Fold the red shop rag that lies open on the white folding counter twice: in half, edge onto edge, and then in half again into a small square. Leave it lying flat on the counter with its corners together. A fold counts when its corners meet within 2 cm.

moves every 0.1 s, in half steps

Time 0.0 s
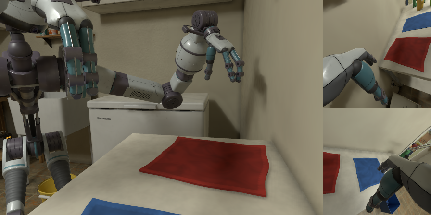C510 R462508352500600500550500414119t521486652i530630654m506630655e347481329 L555513465499600500449499586119t521513652i530370654m506370654e510542555

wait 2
R500502500 L500502500
Re497496500 Le496498501
Re496490501 Le493496504
Re496488501 Le491494502
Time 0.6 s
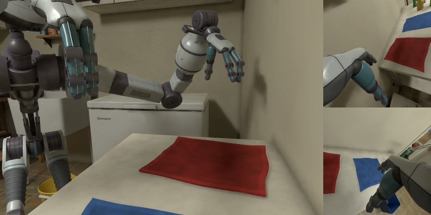C510 R462508352500600500550500414119t521486652i530630654m506630655e346480329 L555513465499600500449499586119t521513652i530370654m506370654e509541555

R500504500e496490501 Le490496504
Re496486501 L501502499e490492504
Re493484501 Le487492504
R500502500e493482501 Le487492504
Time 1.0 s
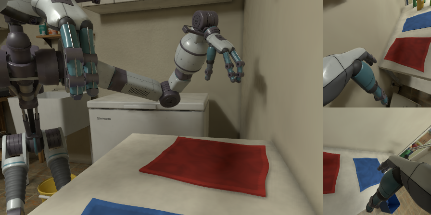C510 R462508352500600500550500414119t521486652i530630654m506630655e345477329 L555514465499600500449499586119t521513652i530370654m506370654e507540556

Re493482501 Le486492505
Re494484503 Le484492504
Re494480503 Le484488504
Re494480503 Le484490504
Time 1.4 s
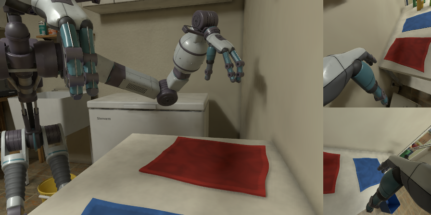C510 R462508352500600500550500414119t521486652i530630654m506630655e344473330 L555513465499600500449499586119t521513652i530370654m506370654e504537557

Re494480503 Le484490504
Re494480503 Le483490502
Re494478503 Le483488502
Re494478503 Le481488503
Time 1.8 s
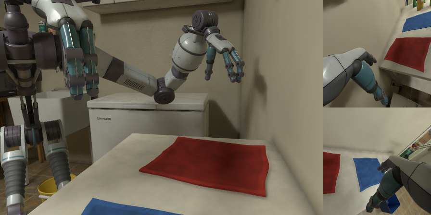C510 R462508352500600500550501414119t521486652i530630654m506630655e343468330 L555514465499600500449499586119t521513652i530370654m506370654e500535557

Re494478503 L500500500e481486503
Re493476504 Le481486503
R499500499e493476504 Le481486503
Re496478504 L500500500e483488502
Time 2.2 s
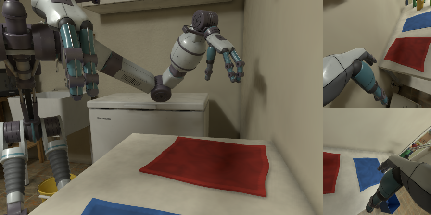C510 R462508352500600500550501414119t521486652i530630654m506630655e342463331 L555514465499600500449499586119t521513652i530370654m506370654e496532558

Re496482504 L500498500e487490501
R500500500e497486503 Le490492501
Re497490503 L500498500e493494501
R501494499 Le496494501
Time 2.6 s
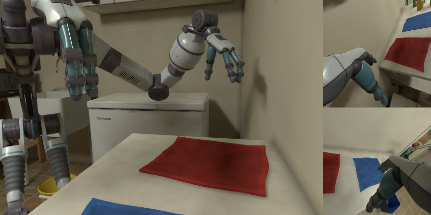C510 R462508352500600501550501414119t521486652i530630654m506630655e341460332 L555513465499600500449499586119t521513652i530370654m506370654e494530558

R500498500
hold
hold
hold
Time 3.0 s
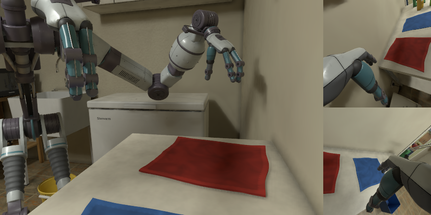C510 R462508352500600501550501414119t521486652i530630654m506630655e341459332 L555513465499600500449499586119t521513652i530370654m506370654e493530558

R519508512499490499500t500502501i500498501m500498500 L484508485499490499500t500498501i500502501m500502500
R539522524499478499500t500505501i500494501m500494500 L466518469499482499500t500495501i500506501m500506500
R552532533499470499500t500508501i500491501m500491500 L456526459499476499500t500492501i500509501m500509500
R558532536499468499500t500510501i500491500m500489500 L454530453499472499500t500490501i500509500m500511500
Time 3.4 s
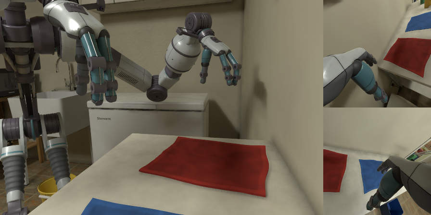C510 R469512357500600500562500421112t521492653i530623655m506625654e345462333 L549517459500600500440500580111t522508653i530377655m506376654e492532558

R558536536499466499500t500511500i500491500m500489500 L450532451499472499500t500489500i500509500m500511500
R558538536497466497500t500511500i500490500m500489500 L450534454497474497500t500489500i500510500m500511500
R554544535499470496500t500511500i500490500m500489500 L452536454497476497500t500489500i500510500m500511500
R551548535499474496500t500510500i500489500m500489500 L455542457497478500500t500490500i500511500m500511500
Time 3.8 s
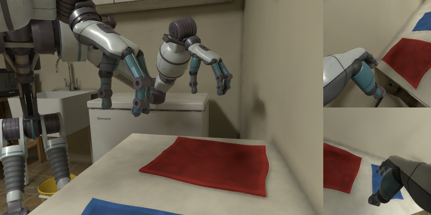C510 R480519364501600499577498436088t522504653i530612655m506612654e353467335 L540523450502600499426502567088t522496653i530388655m506388654e490536557

R550558530500474497500t500503500i500499500m500499500 L458550460497480500500t500497500i500501500m500501500
R550566530500474497500t500515500i500492500m500496500 L458556460499480499500t500485500i500508500m500504500e485530481
R547572530499476496500t499500500i500498500 L462560462499480499500t499500500i500502500e484530480
R543572529497478497500t500502500i500496500m500495500 L463560463499482499500t500498500i500504500m500505500e485528481
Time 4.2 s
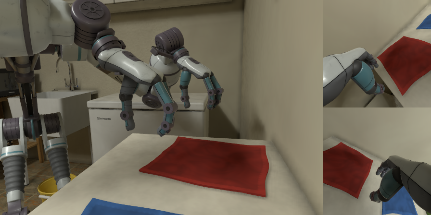C510 R490532370502600499588497452069t522516654i530603655m506606655e360475338 L531534442503600498416503555068t522484654i530397655m506395654e488541553

R539566524499482499500t500508499i500494499m500496499 L466554469499486499500t500492499i500506499m500504499
R533552521500484497500t502522497i500487499m500493499 L473544473499488499500t501478497i500513499m500507499
R518530511t500501500i500499500m500499500 L485526484t500499500i500501500m500501500
R506510503t500491501i500505501m500502501 Lt500509501i500494501m500498501
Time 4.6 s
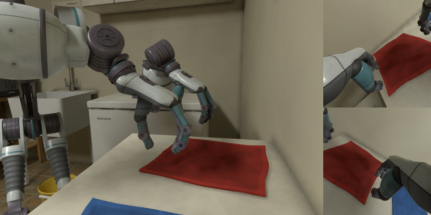C510 R498545375503600498593496464048t522528652i530594654m506599654e365481340 L524546435504600498411505545047t522472652i530406654m506402654e485546549

Rt499486501
hold
R497504503 L497504500
R491524517 L482524495
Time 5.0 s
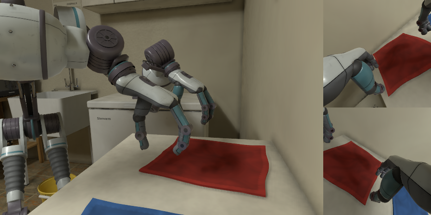C510 R498545376504600498593496464067t521514653i530601655m506602655e365482340 L524546435504600498411505545066t521485654i530398655m506398655e485546550

R482544530 L465544491
R480550532 L463548493
R483542523 L472544493
R491536514 L485536495
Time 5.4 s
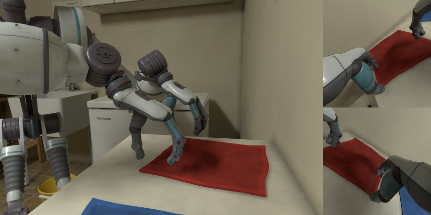C510 R494555381504600498593495464067t521514653i530601655m506602655e364488341 L517555433504600498411505545066t521485654i530398655m506398655e480550551

R495532507 L493530498
R500524503 L497524500
R500518503 L497520500
R500510503
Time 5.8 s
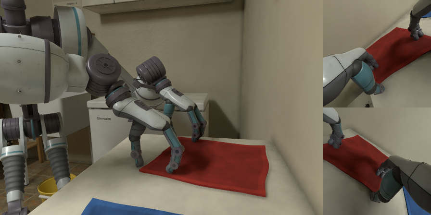C510 R494560382504600498593496464067t521514653i530601655m506602655e364491342 L516560433504600498411504546066t521485654i530398655m506398655e477552552

Lt500502500
L501510499
Rt502498501
Rt502501501i500499500m500498500 Lt501500500i500501500m500502500
R500506500t502503500i500499499m500499499 L500508500i500500499m500501500
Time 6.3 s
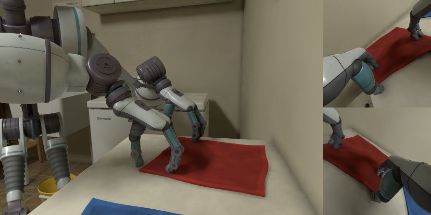C510 R494560383503600499593496464065t520516653i530601655m506602655e365490342 L516560433503600498411504546065t521484653i530398655m506398655e477552552

R500504500t502509499i500495499m500497499 L500506500t501493499i500504499m500503499
R501504499t503521498i500488499m500494499 L501504499t501481498i500511499m500506499
Rt503533493i500480497m500489498 L501504499t503468494i500520498m500511498
Rt503535491i500477496m500486498 Lt503464491i500523496m500514497
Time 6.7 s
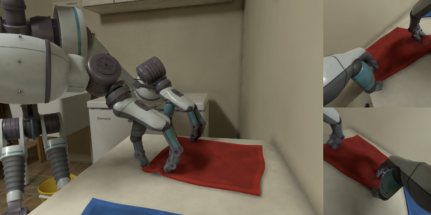C510 R494560383504600499593496464036t522535651i530589654m506595653e364491342 L516560433504600498411504546039t522467651i530409654m506405653e477552552

Rt502527491i500480495m500486497 Lt503472491i500521495m500515497
Rt501516495i500485496m500488498 Lt501482494i500515496m500513498
Rt501509498i500489497m500490499 Li500511497m500510499
Rt501511497i499486497m500492500 Lt501489497i500513497m500508500
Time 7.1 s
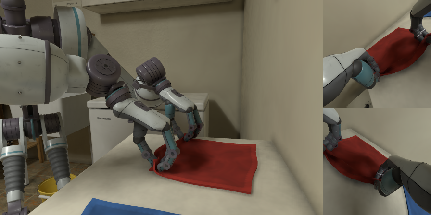C510 R494560383504600498593496464002t524555646i530577652m506579651e364491342 L516560433504600498411505546001t524445646i530424651m506422651e477552552

Rt501513495i499484495m500493499 Lt501487496i499515496m500507500
R494492503t501515494i499482494m500493499 L494492503t501486495i499517495m500507499
R484478506499500499500t501517494i500481494m500493499 L484478506499500499500t501484494i499519494m500507499
R478462509t502517493i500480493 L477462510t501483493i500520493m500507498
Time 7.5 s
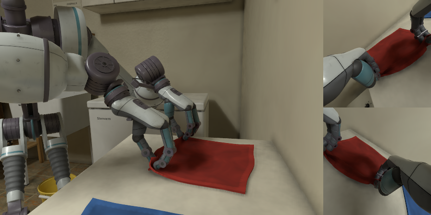C510 R492558383505600498593495464000t524555647i529576653m506573651e363490341 L514558434505600498411505546000t524444647i529424653m506428651e477552552

R477450510501500501500t502518492i500479492m501493498 L475448512501500501500t501482492i500521492
R491444502503500506500t502520492i500477492m501493498 L493444504503498506500t501481492i500522492m501507498e538482476
R519446491502500509500 L522448491504498507500
R546460482504502510500t501520491m500493497 L546462479505498509500t501481491
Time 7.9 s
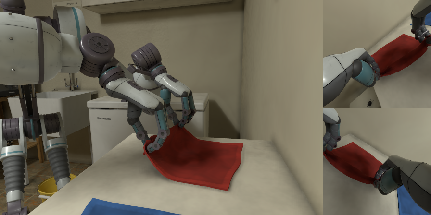C510 R491547384502600499593498464000t525555649i530576654m506572652e363483340 L513547434502600499411503545000t525444648i530424654m506430652e483548548

R561480474505504512500t501522490i499475491m500491497 L561480474505498512500t501479490i499524491m500507497
R563496471505504512500 L563494471505496512500
R562500473504504510500t501523489i498475490 L562500473505496512500
R546502479503502506500t501524489i498475490m501492497 L546502479504498507500t501478490m501507498
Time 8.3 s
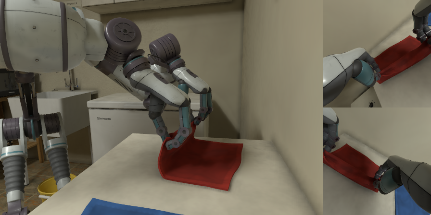C510 R502544379494600503592507462000t525555649i531575655m506570652e375479345 L524544429495600503410494543000t525444648i530424654m506432652e492545538

R522502491i499474489 L522504491i499524491
R503500497 L504500499i499525490
R497498500499500499500t502525488m500491496 Lt501477489m500507497
Lt501476489i499526490m500508497
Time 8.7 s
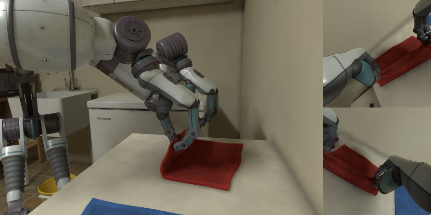C510 R506544377492600503592508461000t525555650i531575655m506569653e378479347 L528545428492600504410491542000t525444649i530425655m506432652e493544536

hold
hold
R500502500i498473489 L500502500t501475488i497526489m501508496
R500502500 L500502500
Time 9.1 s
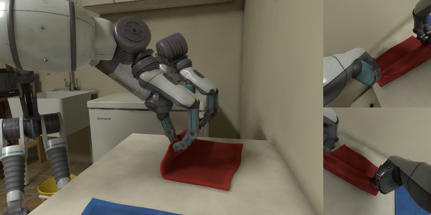C510 R507545377492600503592508461000t525555650i531575655m505568652e378479347 L528545427493600504410492542000t525444650i532426655m506433653e493544536

Lt502474488
Rt500526488
Rm501494497 Li502527489
Lt503474487m500509496
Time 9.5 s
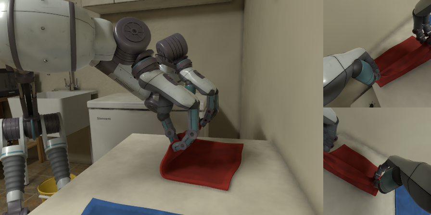C510 R507545377492600503592508461000t527555650i534575655m505566652e378479347 L528545427493600504410492542000t524444650i527425655m506433653e493544536

Rt499526487
Rm501493497
hold
hold
R514504495501502501500i494473489 L517504495500500503500i500528489
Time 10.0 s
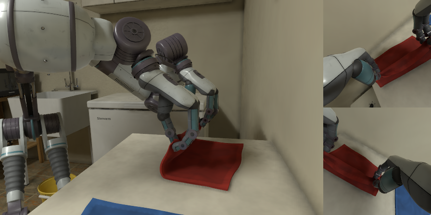C510 R507545377492600503592508461000t527555650i535575655m506566652e378479347 L528545427493600504410492542000t524444650i529425655m505434653e493544536

R532510487501506504500 L540510488501502504500
R543518482501508504500i497472488 L555516482
R546522479501508504500 L557520480501502504500t503473487
R539526480 L547528484m502509496
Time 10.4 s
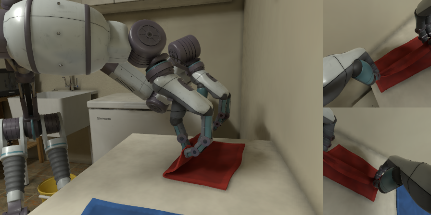C510 R515548374489599505589512457000t528555650i532576656m506566652e386481352 L538548424489599505411488543000t523444650i524425655m505434653e496543533

R530530486501502501500t499527487 L534532487501500501500i505529488
R520536487 L523538490t503473486
R517538489499500501500 L519538491500500500500
R512528495m500494497 L512528495t500472486
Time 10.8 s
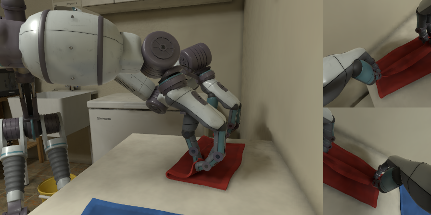C510 R520556371487599506589514456000t528556650i534575656m506565652e391484356 L544556422488599506411486543000t527444651i530425656m506436653e495544531

R504510499
R499500499
Ri495471488m501494497
hold
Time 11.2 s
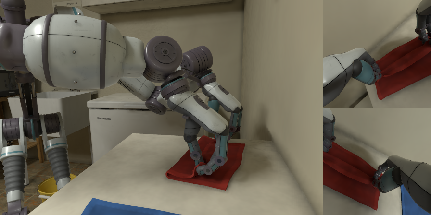C510 R520557371487599506589514456000t529556650i537574656m506564652e391485357 L544557421488599506411487543000t527444651i531425656m506437652e495544531

hold
Rt498527486i486477490
hold
hold
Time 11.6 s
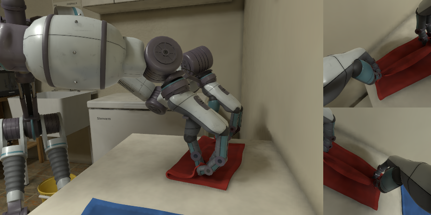C510 R521557371487599506589514456000t525557650i535574656m506564651e391485357 L545557421488599506411487543000t527444651i531425656m506437652e495544531

Ri494472488
hold
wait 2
Rt501525488i497472488m501495498 Lt499474487i498528488
Rt499511495i498483493m500502500 Lt497488494i499518493m500498499
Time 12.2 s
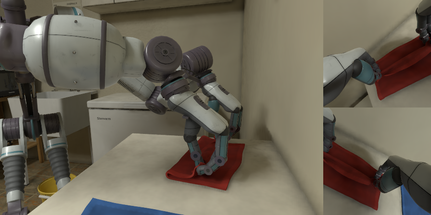C510 R520557371488599506589514456000t525556650i531575656m506564651e391485357 L545557421488599506411487543000t527444651i529425656m506437652e495544531

Rt497489501i499499497m500514502 Lt496511501i501501498m499486502
Rt496476503i500508499m500518503 Lt496524503i502492499m500483502
Rt495473503i499509499m500519503 Lt494527503i500490499m500480503
Rt498480502 Lt496523501
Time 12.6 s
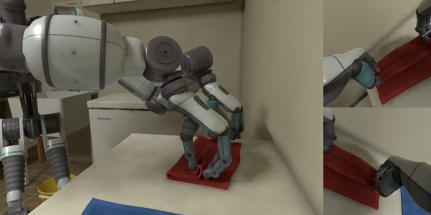C510 R520557371487599506589514456024t522537653i530582655m506581654e391485357 L545557421488599506411487543023t522463653i530419655m506420654e495544531

Rt500493501i500503500m500504500 Lt497515500i500497500m500495500
Rt501500500m500499500 Lt499502500
R504500499499500496500 L503500497497500497500t501496500
R512496495494502484500t500502500m500499500 L510498493492502486500t501494500
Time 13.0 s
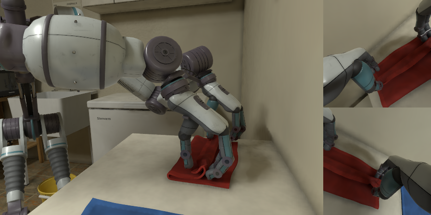C510 R521557371489599505589513456034t521531653i530585655m506585655e391485357 L545557421489599505411488544037t520473653i530416655m506415654e495544531

R517494492487502474500 L519494491487502474500t501496500
R522492488484500468500 L523492490484500468500
R527490486484500468500 L527490486484500468500t501498500
R533492483487500471500 L530490483487500471500t500499500
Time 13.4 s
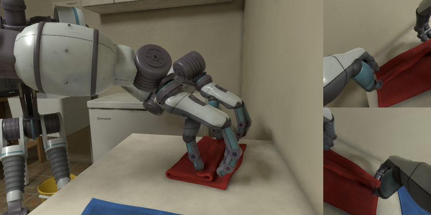C510 R526555367510599495589489455033t521531653i530585655m506584654e387487354 L551555418510599495411511544033t521469653i530416655m506415654e491547536

R537492485488498475500 L535492482488500475500
R538490482491500481500 L538490482490500480500
R533478486493500487500 L535480484493500487500
R522454491497500497500 L523456490499500499500
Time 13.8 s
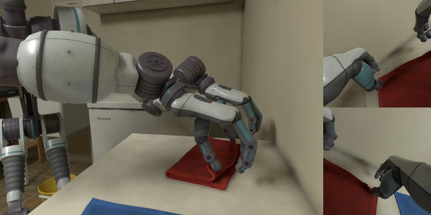C510 R535552364523597488586474457033t521532653i530585655m506584654e388489355 L559553414524596489414526543032t521468653i530416655m506415654e490548535

R509442495501500504500 L509442495501500504500
R503460497 L501460499
hold
R500500500 L500500500
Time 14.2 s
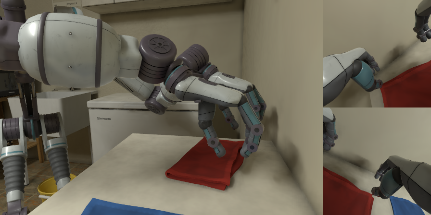C510 R536544363522597489587476457033t521532653i530585655m506584654e389484355 L560545414522597489413524543032t521468653i530416655m506415654e494545532

hold
hold
hold
R499498501 L499498501
